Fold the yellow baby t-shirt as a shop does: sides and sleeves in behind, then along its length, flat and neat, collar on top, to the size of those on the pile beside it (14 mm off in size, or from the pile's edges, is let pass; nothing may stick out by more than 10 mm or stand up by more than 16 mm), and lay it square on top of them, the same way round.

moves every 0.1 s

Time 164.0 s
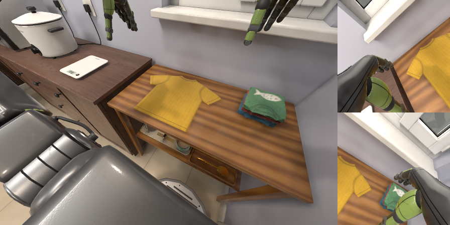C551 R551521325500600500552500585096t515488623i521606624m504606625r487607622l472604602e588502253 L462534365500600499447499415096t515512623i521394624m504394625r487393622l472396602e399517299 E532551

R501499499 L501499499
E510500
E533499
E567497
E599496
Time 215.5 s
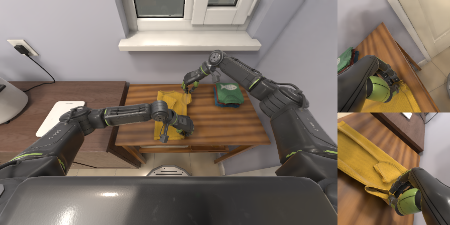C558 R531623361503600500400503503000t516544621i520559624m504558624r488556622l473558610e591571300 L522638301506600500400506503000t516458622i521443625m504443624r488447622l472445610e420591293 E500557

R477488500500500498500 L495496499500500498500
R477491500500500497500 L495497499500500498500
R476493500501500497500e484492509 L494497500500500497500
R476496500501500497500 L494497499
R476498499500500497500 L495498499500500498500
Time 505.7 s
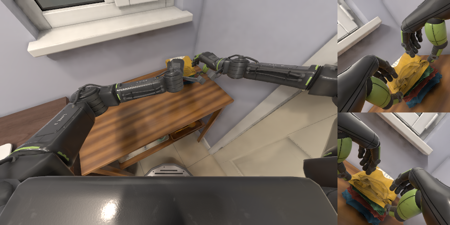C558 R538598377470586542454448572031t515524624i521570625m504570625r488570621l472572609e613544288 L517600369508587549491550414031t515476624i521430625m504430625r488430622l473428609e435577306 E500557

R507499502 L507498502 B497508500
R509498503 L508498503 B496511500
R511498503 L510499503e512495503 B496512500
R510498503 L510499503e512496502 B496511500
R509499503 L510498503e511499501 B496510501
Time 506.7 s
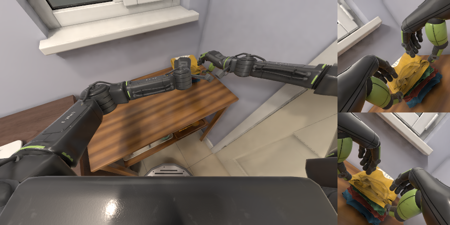C558 R546598380470586542454448572031t515524624i521570625m504570625r488570621l472572609e615543286 L525600372508587549491550414031t515476624i521430625m504430625r488430622l473428609e443575307 E500557

hold
R498498499
hold
hold
hold
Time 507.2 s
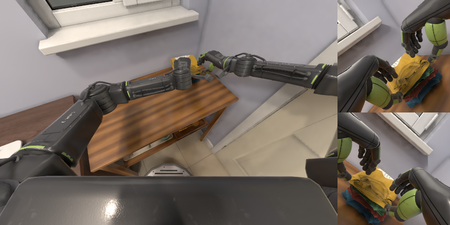C558 R546598380470586542454448572031t515524624i521570625m504570625r488570621l472572609e615543286 L525600372508587549491550414031t515476624i521430625m504430625r488430622l473428609e443575307 E500557

R499499502501500500500 L498499502501500500500
R498499504502500500500t500501500r500499500 L497499504502500500500r500501500
R498499505502500500500i500499500m500499500 L497499505502500501500t500495500i500502500m500501500
R499499505502500501500m500501500l500499500 L497499505502500501500t500500501i500499500m499500500l500501500
R499500505503500501500t501505499i500497499m500499500 L497499505503500500500t500494499i500503500m500502500
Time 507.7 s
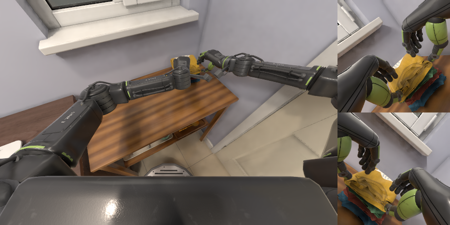C558 R546598383469584544454446571030t515525624i521569625m504570625r488570621l472572609e614546287 L524600375508585551490552415028t515474624i521431625m504430625r488431622l473428609e443575307 E500557

R498500504503500501500t500501500i499500500m500501500r500499500 L497500505504500500500t500500499i500499500m500500501r500501500
R497500503504500501500t500505499i500498500m500499500l500499500 L497500503505500501500t500501500i500501500m500501500
R497500502506500501500t500499500i500500501m500498500r500499500l500499500 L498500502506500501500t500502501r500501500l500501500
R498502501508500502500t500504499i500498500m500499500 L498500502507500502500t500496500i500503500m500502499
R498502500508500502500t500498501i500499500m500498500r500499500l500499500 L499501501508500502500t500501500i500499500m500501500r500501500l500501500
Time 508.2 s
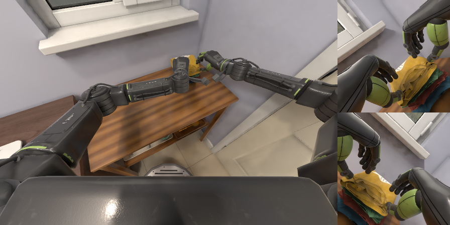C558 R545599386467578553456437564024t515529623i521567625m504568625r488568621l472570609e615557286 L523600378506579561489561422024t515472624i521433625m504432625r488432622l472430609e443577306 E500557

R499503499508500502500t500503500i500497499m499500500 L499502500508500502500t500501500i500501500m500501500
R499502499508500502500t500497501i501500500l500499500 L499502500508500502500t500501500l500501500
R499503499507500502500t500498500i500501500m500499500 L498502499507500501500
R499502499506500501500 L499501498506500501500
R499501499 L499500499
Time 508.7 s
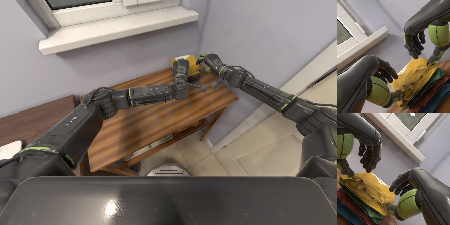C558 R545600386465570562458429556025t515527624i521567625m504567625r488568621l472569609e614573281 L523602378504571570487570430025t515473624i521433625m504433625r488432622l472431609e443579305 E500557

R499500499502500500500
R499499499
hold
hold
R499498501 L498498501
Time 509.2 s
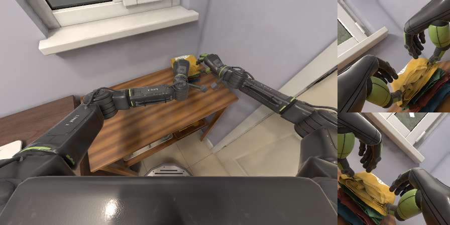C558 R545600386465569563458428555026t515526624i521567625m504567625r488568621l472569609e614575280 L523602378504571570487570430025t515473624i521433625m504433625r488432622l472431609e443580305 E500557

R498497503 L498499503
R497496504 L497499504
R497497505 L498499504e501496502
R497497504 L497499504
R497498504 L498499504
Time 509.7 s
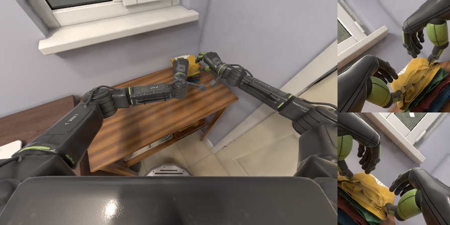C558 R544599389465569563458428555026t515526624i521567625m504567625r488568621l472569609e612574283 L522602381504571570487570430025t515473624i521433625m504433625r488432622l472431609e443578306 E500557

R498499504 L498500503
R498500503 L498501502
R499503502 L498503502
R499505502 L498505502
R499506501 L499505500
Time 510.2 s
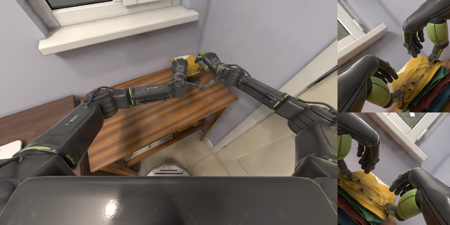C558 R544601391465569563458428555026t515526624i521567625m504567625r488568621l472569609e610575284 L522604383504571570487570430025t515473624i521433625m504433625r488432622l472431609e443579305 E500557

R499505500 L499504499
R499505499500500500500 L499503500
R499504499 L499502500
R499504499 L499502499
R499503499 L499502499
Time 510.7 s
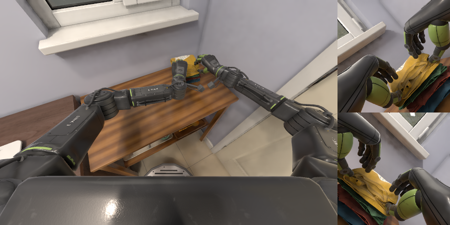C558 R544604391465569563458428555026t515526624i521567625m504567625r488568621l472569609e609578284 L521606383504571570487570430025t515473624i521433625m504433625r488432622l472431609e444580305 E500557

R499501499
hold
R499499499
Lt500501500
hold
L499499499
R499498500
R499497500 L498500500t500501501
R498497501 L497500501
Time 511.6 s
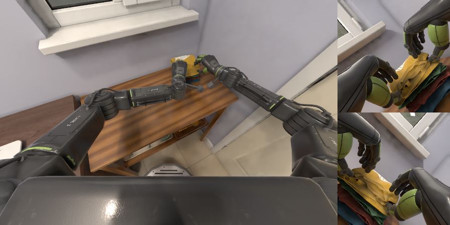C558 R544604392465569563458428555026t515526624i521567625m504567625r488568621l472569609e609578284 L521607383504571570487570430025t515473624i521433625m504433625r488432622l472431609e444580305 E500557

L497500502
R499498502 L497500503
R499498503 L498499503
R498499504 L498499503
R498499504 L497499503
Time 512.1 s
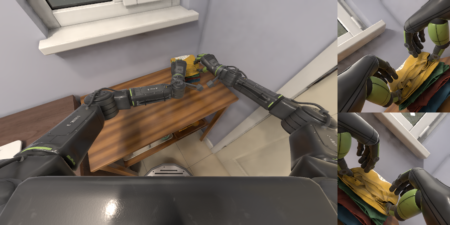C558 R543604394465569563458428555026t515526624i521567625m504567625r488568621l472569609e608578286 L521607385504571570487570430025t515473625i521433625m504433625r488432622l472431609e444580305 E500557

R498498505 L497499504
R498498505 L497499504t499502500
R498499505 L498499503
R499499505 L498499503
R499498504 L498499503
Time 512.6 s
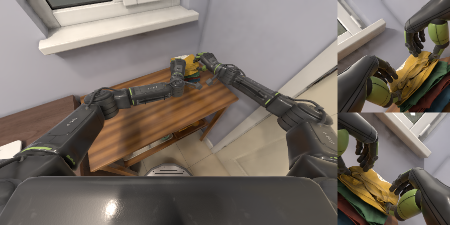C558 R543604397465569563458428555026t515526624i521567625m504567625r488568621l472569609e605577288 L520607387504571570487570430025t515473625i521433625m504433625r488432622l472431609e444580305 E500557

R499498502
L499500500
R499499499
Lt499502499
hold
L499499500t499502500
R499499500499500500500 L499499500498500499500
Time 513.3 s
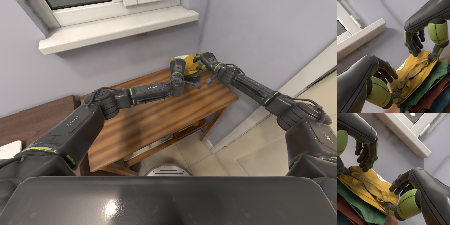C558 R543604397465569563458428555026t515526624i521567625m504567625r488568621l472569609e605577288 L520607387504571570487570430025t515473624i521433625m504433625r488432622l472431609e444580305 E500557

R499498500498500499500 L499499500497500499500
R499498500498500499500 L499499500496500499500e501494502
R500498499498500500500t500501500r500495500l500495500 L499499500496500499500t500501500r500506500l500505500
R499499499t500505499i500498500m500499500 Lt501496500i500502500m500501500
R499499499t500500501i500501500m500501500 L499500499499500500500t501499500i500501500r500503500
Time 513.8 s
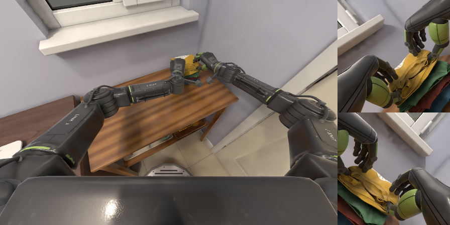C558 R543605397465571561458430558024t515528624i521567625m504567625r488564621l472566609e605574290 L520608388505575566488566426024t515472624i521434625m504433625r488437622l472434609e444578306 E500557

R499499499500500499500t500503500i500498500m500499500r500498500 Lt501498500i500502500r500501500l500502500
R500499498t500507498i500496499m500498499r500498500l500499500 L498499499499500499500t500500501m500502500
R500500498499500500500t501511497i500494499m500496500l500498500 L498500498t500498501i500504500m500505500
Ri500495499m500497500r500498500 Lt500497500i500504500r500502500l500502500
R500500498m500498500 L499500498499500500500t500499500i500502500m500502500r500503500l500503500
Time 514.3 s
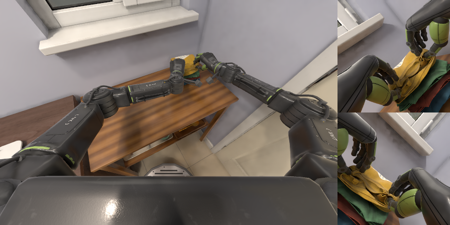C558 R543605397465572560457431558009t516538622i521560624m504563625r488561621l472563609e605573290 L520608387505576564489565424015t515468624i521438625m504438625r488439622l472437609e444578306 E500557

Rt500503500i500497500m500498500r500498500l500498500 L499500498t500496499i500502500r500504500l500504500
R500500497t500502500 L499500497t500492498i500503499m500501499
R500500497t500502500m500498500r500498500l500498500 L499501497t501489497i500505498m500502499r500502500
R501500497t500503499i500498499m500497499r500498500l500498500 L498501497499500500500
R500500497i500498499r500498500l500498500 L498500497m500502500r500501500
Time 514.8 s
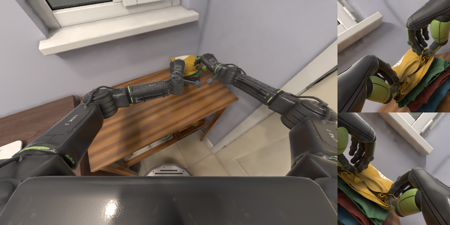C558 R544606396465572560457431559003t516541622i521558624m504560624r488558621l472560609e606574289 L519609386505577563488563423002t516458622i521442624m504440624r488443622l472441609e443579305 E500557

Ri500498500 Li500502500l500501500
Ri500498500m500499500l501499500 Lr500501500
Rr500499500 Lm500501500r500501500
Rt500502500i500498499m500499500l500499500 Lt500497499i500503499r500501500l501501500
Rt500503500 Lm500501499r500501500
Ri500498499m500499500r500499500l500499500
Rt500503499i500497499 Lm500501500l500501500
Rt500503499m500498500r500499500l500499500
Rl500499500
hold
Rr500499500l500499500
Ri499496500 Lr500501500
R500499499 L499500499
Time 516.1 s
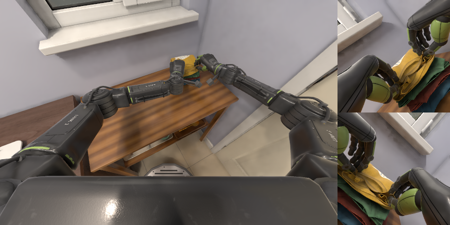C558 R544606396465572560457431559001t516542622i521557625m504558624r488554621l472556609e606574289 L519609386505577563488563423000t516458622i521443624m504442624r488445622l473443609e443579305 E500557

R500501499t500504499i500496499m500498500
R499502499t500505499i500496499r500499500l500499500 L499501499
R498501499
R499500499499500499500i500495498m500498499r500498500l500499500 L499500499
Rt500506498i500494498m500497499l500498500
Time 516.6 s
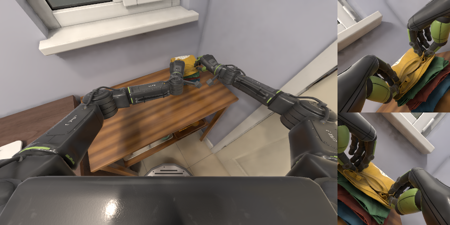C558 R544607396466573559457432559000t516542623i521557625m504557625r488553621l472555609e606574289 L519610386505577563488563423000t516458622i521443624m504442624r488445622l473443609e443579305 E500557

R500498498500500500500 L499499498
R500499496
R500499495 L500499497
R500499495 L500499497
R500499495 L500499496
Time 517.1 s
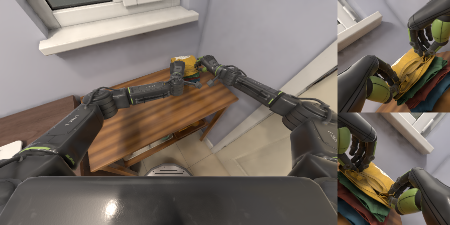C558 R544608394466573559457432559000t516542623i521556625m504556625r488552621l472553609e607574288 L520610385505577563488563423000t516458622i521443624m504442624r488445622l473443609e443580305 E500557

R500499494 L500499496
R500498493 L500499496
R501498492 L500499496
R501499492 L499499496
R501499493 L499499496
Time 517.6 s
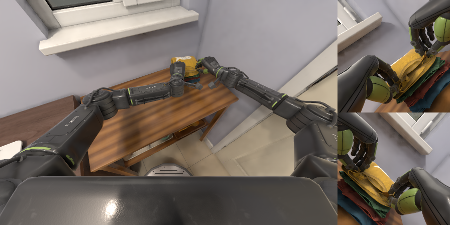C558 R545607391466573559457432559000t516542623i521556625m504556625r488552621l472553609e609575285 L520610383505577563488563423000t516458622i521443624m504442624r488445622l473443609e443580305 E500557

R500499495
L500498498
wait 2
R499498499
R499496499 L499497499
R499495499 L499495499
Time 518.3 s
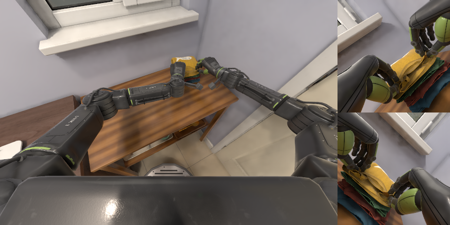C558 R545607390466573559457432559000t516542623i521556625m504556625r488552621l472553609e610575284 L520610383505577563488563423000t516458622i521443624m504442624r488445622l473443609e443580305 E500557

R499495499 L498494499
R498496499 L498494498
R498496499 L499495498
R498497498 L499496498
L498497497
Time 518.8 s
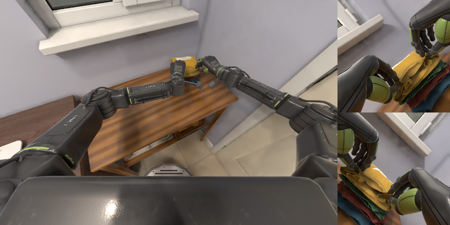C558 R545606390466573559457432559000t516542623i521556625m504556625r488552621l472553609e611574285 L520608382505577563488563423000t516458622i521443624m504442624r488445622l473443609e442579305 E500557

R498498498 L498498496
R498498497 L498498495
R498498497 L498498494
R498498497 L498499494e498498501
R498498497 L498499495
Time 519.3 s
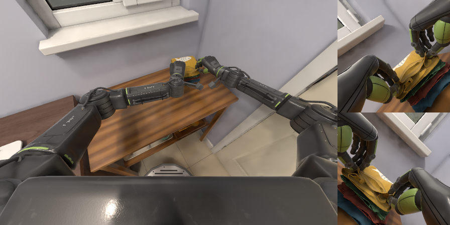C558 R544605389466573559457432559000t516542623i521556625m504556625r488552621l472553609e611573284 L519607380505577563488563423000t516458622i521443624m504442624r488445622l473443609e441579305 E500557

L498498497
hold
L499499499
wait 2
R498497501t500504499i499496499m500499500r500501500l500502500 L499497501
R497495502t500497501i500501500m500502500r499506500l500506500 L499495502
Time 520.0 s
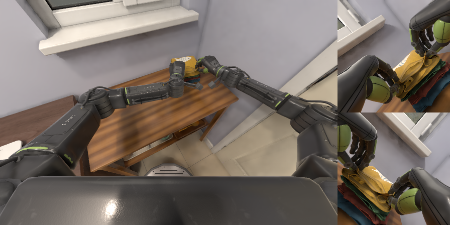C558 R544605389466573559457432559000t516542623i521557625m504556625r488553621l472555609e611573284 L519607380505577563488563423000t516458622i521443624m504442624r488445622l473443609e440579305 E500557

R497494502t499492501i500503500m500504500r500508500l500507500 L500494502t500500501i500502500r500498500l500499500
R498495501t499489501i500506500m500507500r500509500l500508500 L500494502t499507502i500497501m500496501r500494500l500494500
R498495501i500506501r500507500l500507500 L500495502t499511502i500494501m500495501r500491500l500493500
R498495500t500493500i500506500m500506500r500506500l500507500 L499495501t500512502i500492501m500493501r500491500l500493500
R498496499t500495500i500505500m500505500r500505500l501506500 L499496500t500510501i500493500m500494500r500493500l500493500
